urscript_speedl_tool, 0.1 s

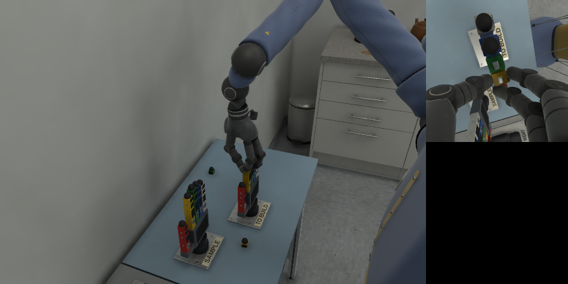R 68 694 914, 10 99 -3, 73 -9 -68, 8, tips 0 -17 175, 15 23 179, -15 4 175. Base. Camera 941, -2 55 83, 100 4 0

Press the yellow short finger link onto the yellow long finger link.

speedl(in_tool([0.037, -0.056, -0.147, 0.01, 0.00, 0.37]), a=5)
rq_move(230)
set_thumb([0.000, -0.043, 0.001])
set_index([0.000, 0.030, -0.004])
set_middle([0.000, 0.061, 0.004])
set_base([0.000, 0.000, 0.00])
